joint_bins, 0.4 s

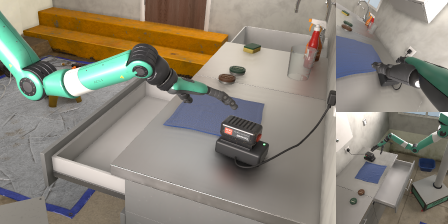R joints 44 37 79 27 -74 -38, 707 -441 280, 21 -9 -97, 98 -6 21, 81, tips 108 73 120, 36 169 128, 6 179 135. Camera 244 -1269 815, 36 80 -48, 92 -38 5

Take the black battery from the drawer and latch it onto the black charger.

128 128 128 128 128 128 75 112 141 123 128 129 127 128 129 127
